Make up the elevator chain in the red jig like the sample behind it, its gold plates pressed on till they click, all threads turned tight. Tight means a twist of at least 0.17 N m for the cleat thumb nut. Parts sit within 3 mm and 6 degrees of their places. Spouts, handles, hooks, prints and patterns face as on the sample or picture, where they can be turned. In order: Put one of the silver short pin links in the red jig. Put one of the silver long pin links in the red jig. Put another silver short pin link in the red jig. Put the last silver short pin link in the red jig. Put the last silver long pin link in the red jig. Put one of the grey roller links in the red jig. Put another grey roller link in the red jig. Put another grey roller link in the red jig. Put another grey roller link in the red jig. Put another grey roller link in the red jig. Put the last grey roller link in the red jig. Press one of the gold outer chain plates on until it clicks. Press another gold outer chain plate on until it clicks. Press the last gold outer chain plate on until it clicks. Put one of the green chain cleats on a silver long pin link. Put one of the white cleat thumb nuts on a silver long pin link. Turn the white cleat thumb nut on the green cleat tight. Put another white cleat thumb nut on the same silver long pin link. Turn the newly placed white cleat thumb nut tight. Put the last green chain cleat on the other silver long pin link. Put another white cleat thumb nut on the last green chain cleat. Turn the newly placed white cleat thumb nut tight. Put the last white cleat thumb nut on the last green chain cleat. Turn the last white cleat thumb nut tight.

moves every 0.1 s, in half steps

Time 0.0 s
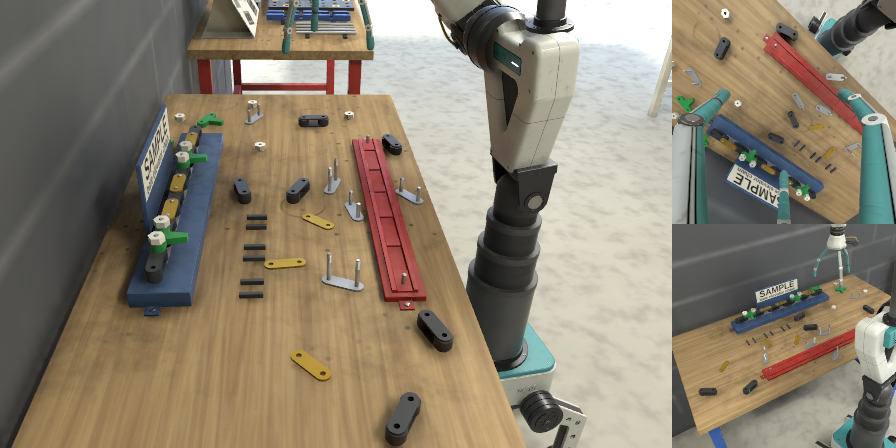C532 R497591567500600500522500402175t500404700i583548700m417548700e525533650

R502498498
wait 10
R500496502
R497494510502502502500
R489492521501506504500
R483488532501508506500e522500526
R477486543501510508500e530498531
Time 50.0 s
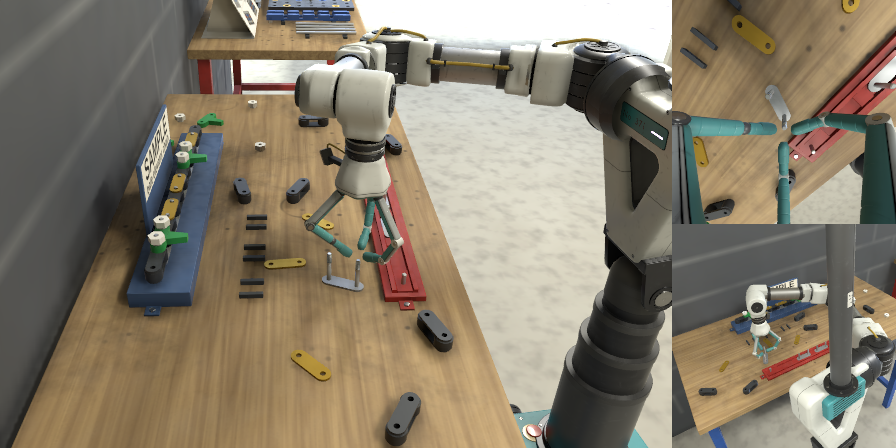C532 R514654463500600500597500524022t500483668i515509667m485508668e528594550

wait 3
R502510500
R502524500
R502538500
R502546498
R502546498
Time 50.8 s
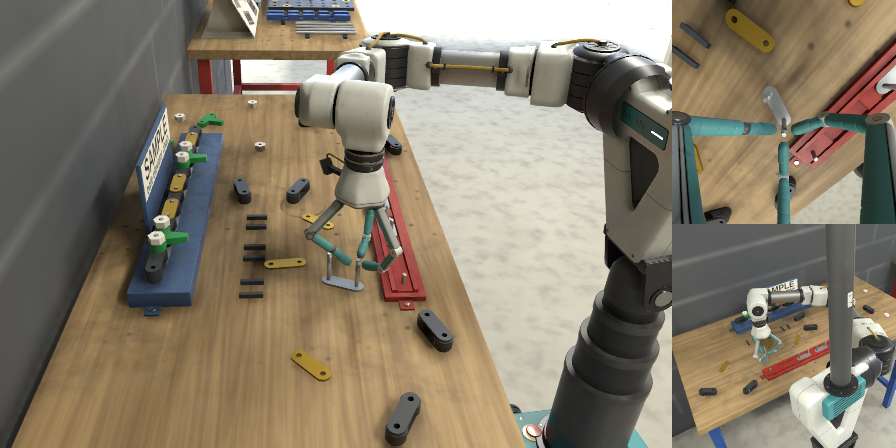C532 R514659464500600500597500524022t500483668i515509667m485508668e528597551

R502542500
R502530500
R502520498
R502512498
hold
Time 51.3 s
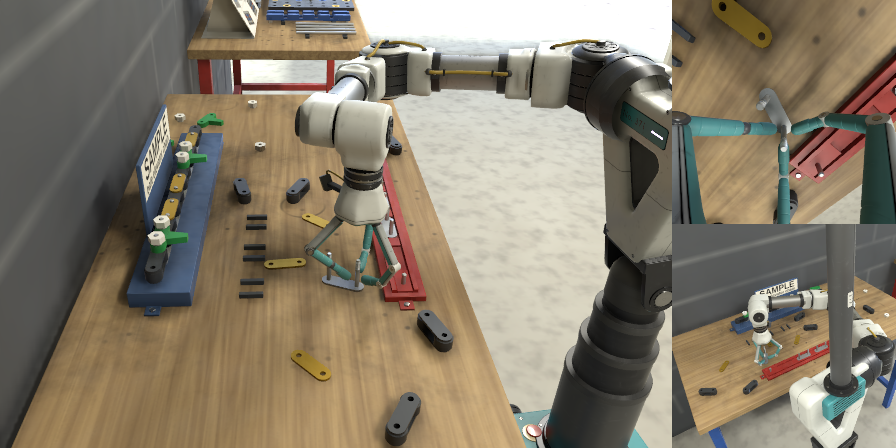C532 R514666464500600500597500524022t500483668i515509667m485508668e529600551

hold
hold
Rt500503500i498499501m503499500
Rt500505500i496498501m505498500
Rt500505500i496497500m505498500
Rt500505500i495497500m505497500
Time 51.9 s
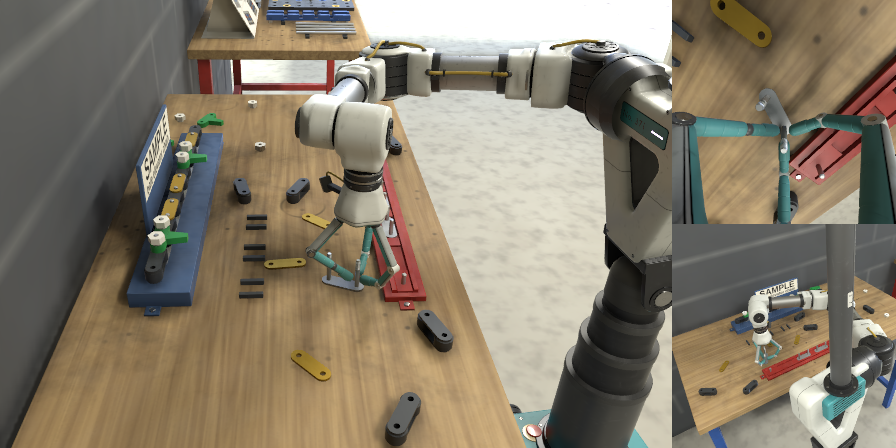C532 R514667464500600500597500524013t500487668i511507668m489507668e529600551

Rt500505500i495497500m504497500
Rt500505500i495497500m504497500
Rt500501500i499499500m501499500
Rt500503497i497498497m504498497
Rt500505496i494496495m507496495
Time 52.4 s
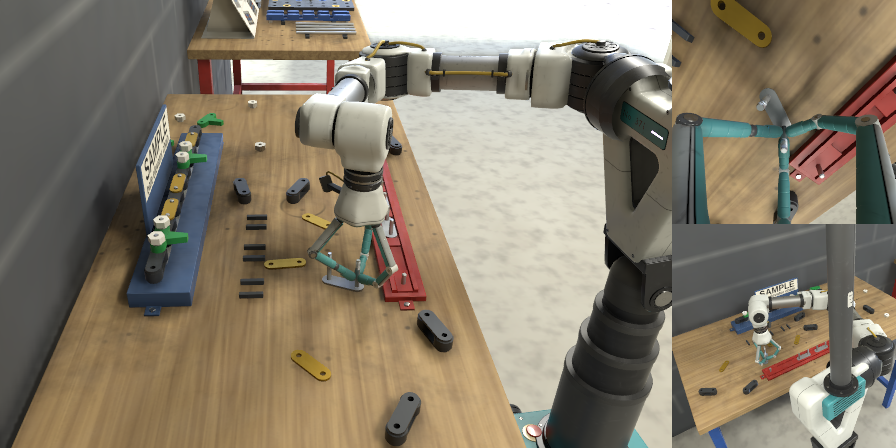C532 R514667464500600500597500524005t500491668i508504668m492504668e529600551

Rt500507495i491495494m509495494
R504496498
R506486501500504500500
R510476503500508500500
R517472508500522502500
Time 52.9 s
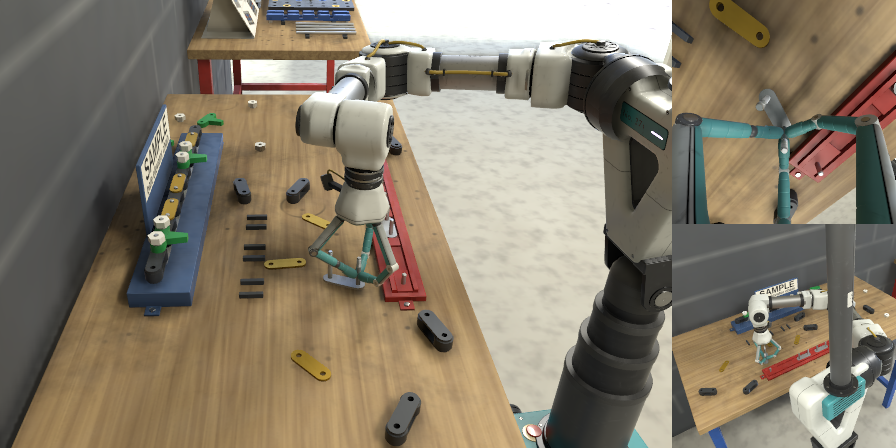C532 R514665464500600500598500522003t500492667i507504667m493504667e529600551

R523472510502534500500
R527476513502544500500
R527478511500548500500
R527482513500550500500
R527482513500550500500
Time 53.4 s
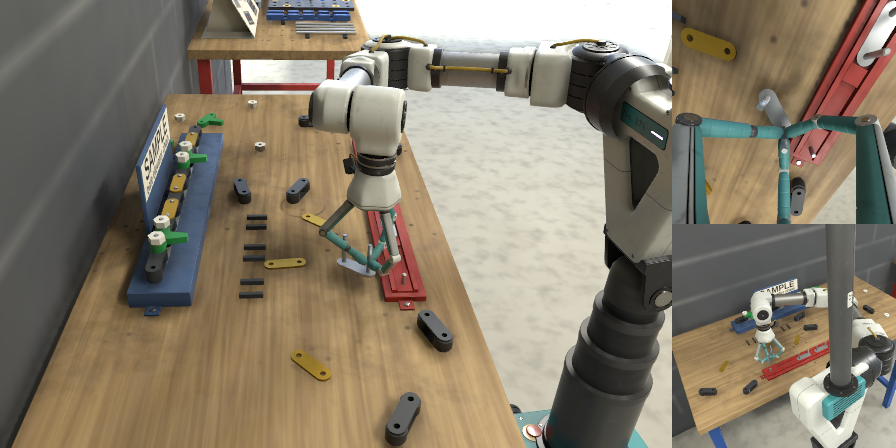C532 R518661466499600500600500496003t500492667i507504667m493504667e529598554

R527482513502550500500
R527482513502548500500
R527484513500548500500
R529484513500548500500
R529486513500550500500e506492517
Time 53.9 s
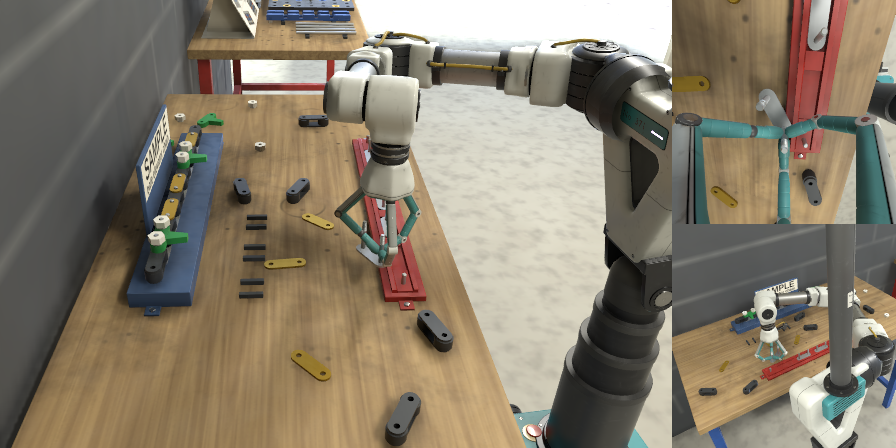C532 R524658470499600500591501458003t500492667i507504667m493504667e530598557

R529486513502550498500
R529486513500550498500
R529488513500548500500
R531494515500546500500
R531500515502540500500
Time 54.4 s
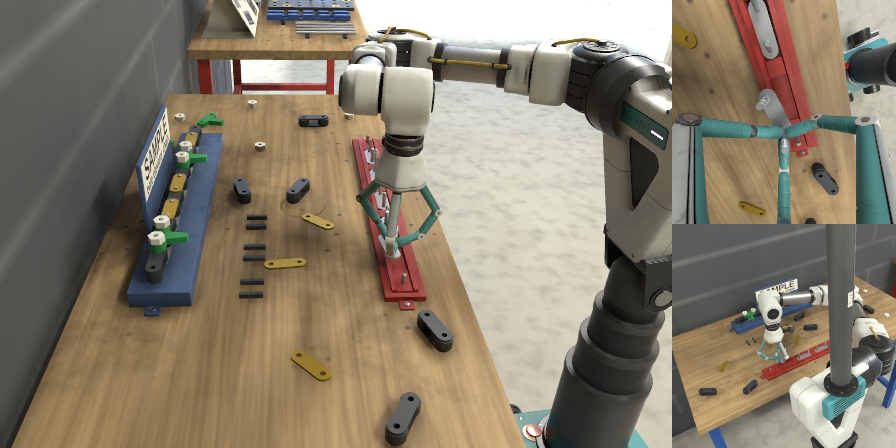C532 R530656473500600500570500429003t500492667i507504667m493504667e532596560

R523508510502528500500
R514510503
R506508499500506500500
hold
hold
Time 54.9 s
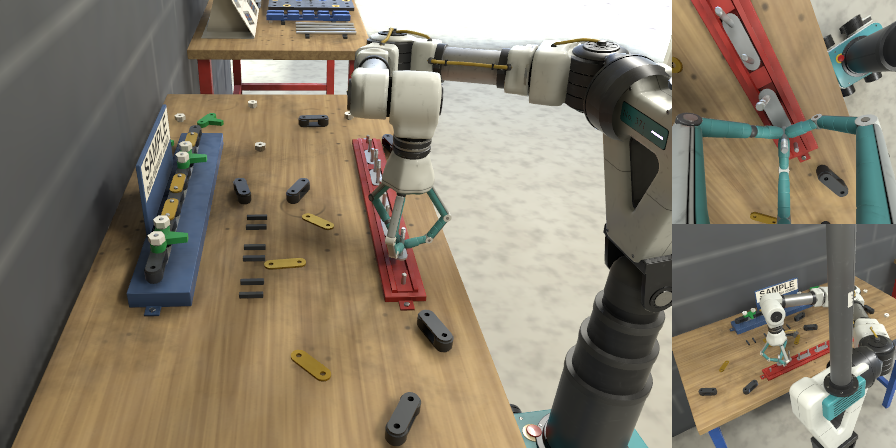C532 R532658474500600501561501421003t500492667i507504667m493504667e532597561

hold
hold
Rt500505498i491497495m509496495
hold
hold
R502502502
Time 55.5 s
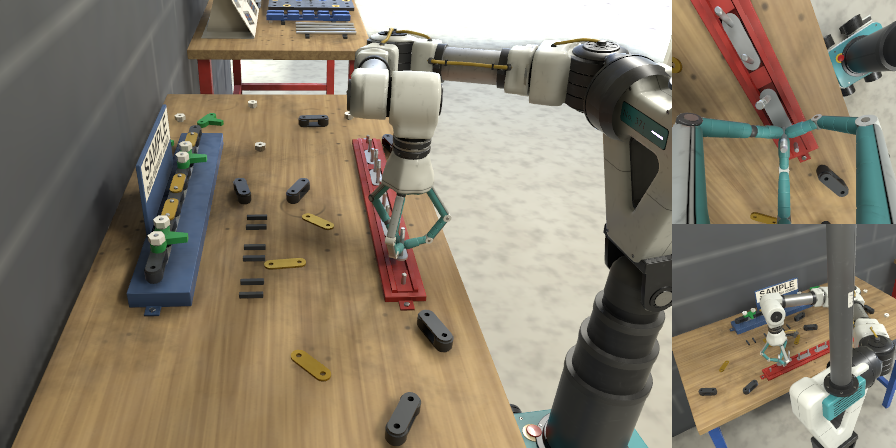C532 R532658474500600500561500421003t500492667i507504667m493504667e532597561

R500508504498500498500
R499512506
R500514504
R502514500
R504516498
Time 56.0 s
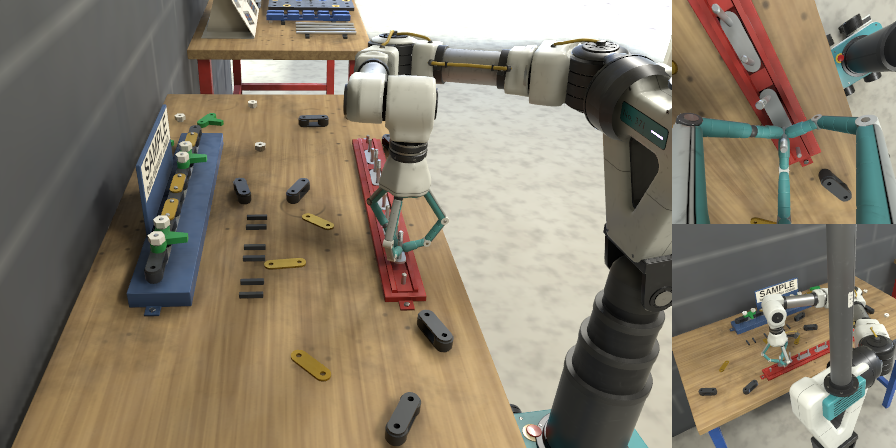C532 R532660475501600500561499421003t500492667i507504667m493504667e533599563

R504514498
R502514498
R502510498
R502508498
R502504498
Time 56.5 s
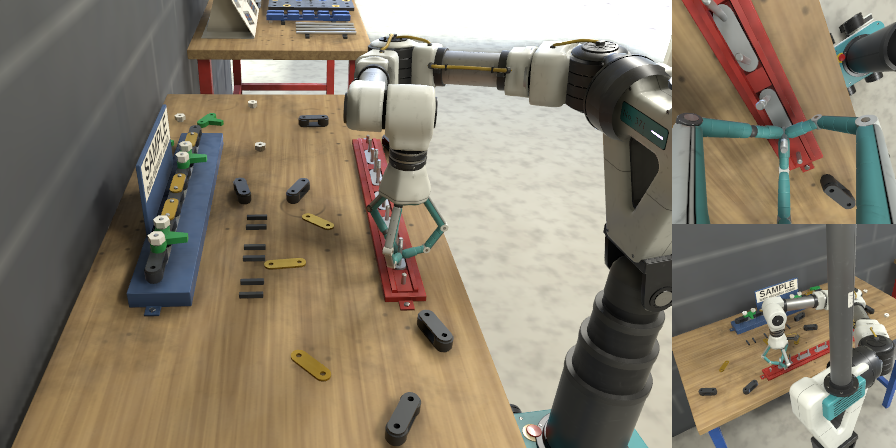C532 R532664475501600500561499421003t500492667i507504667m493504667e533601563

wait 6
Rt500503499i495498498m505498498
Rt500500499i499500500m501500500
Rt500499500i501500500m499500500
Rt500498500i502501500m498501500
Rt500498500
Rt500497500i502501500m498501500
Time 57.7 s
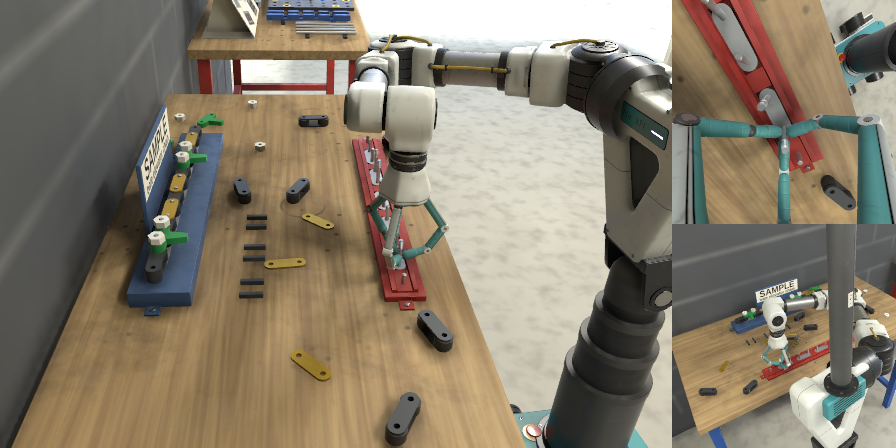C532 R532664475501600500561499421007t500490667i509505668m491505667e533601563

Rt500494500i505503500m495503500
hold
hold
Rt500499500
R502492498
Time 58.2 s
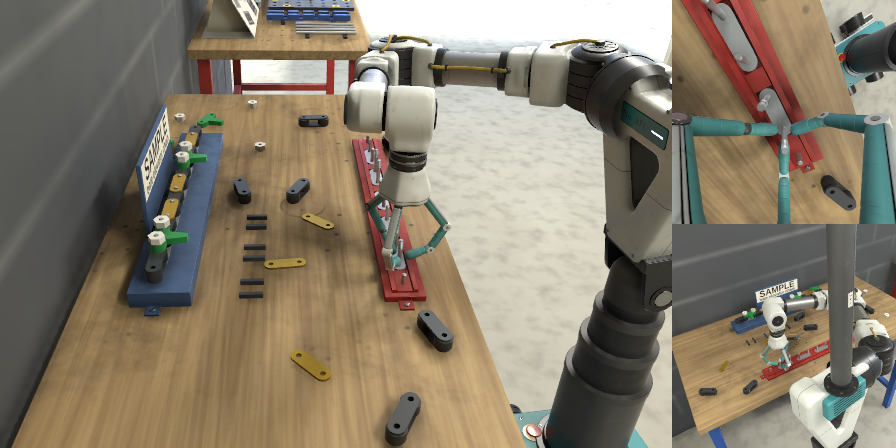C532 R532664475501600500561499421019t500484667i514508668m486508668e533601563

R502482498
R502468498
R502454498
R502452498502500502500
R502464498
